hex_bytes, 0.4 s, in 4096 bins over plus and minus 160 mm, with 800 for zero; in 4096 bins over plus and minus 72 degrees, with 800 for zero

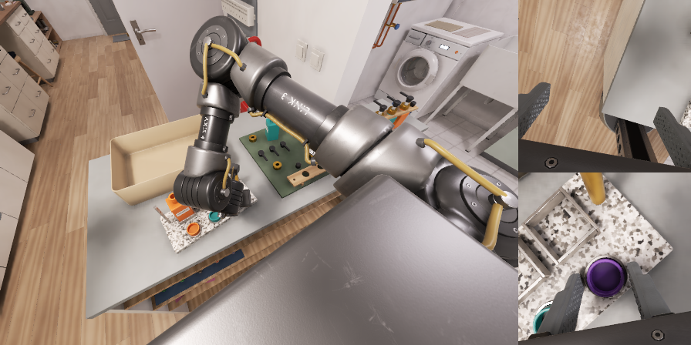R -82 559 297, -4 91 41, 99 -1 12, 48. L -560 336 117, 0 100 0, 83 0 56, 110. Base. Head -34 53. Camera 604, 0 80 60, 100 0 0

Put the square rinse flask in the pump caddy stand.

9758566547FC7E480D916800800800800800800000800800800800800
